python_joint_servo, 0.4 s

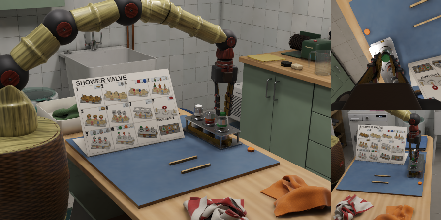R joints 2 51 15 47 0 66 100, 829 -28 157, 0 -1 -100, -98 20 0, 26. Torso joints 329. Base. Camera -146 -1507 755, 42 85 -32, 90 -44 1
arm.servo_j([0.035, 0.894, 0.270, 0.825, -0.006, 1.144, 1.742])
arm.gripper.move(0.026)
torso.move(0.329)
base.move(0.000, 0.000, 0.000)

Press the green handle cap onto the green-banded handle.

arm.servo_j([0.032, 0.901, 0.274, 0.825, -0.006, 1.134, 1.744])
arm.gripper.move(0.016)
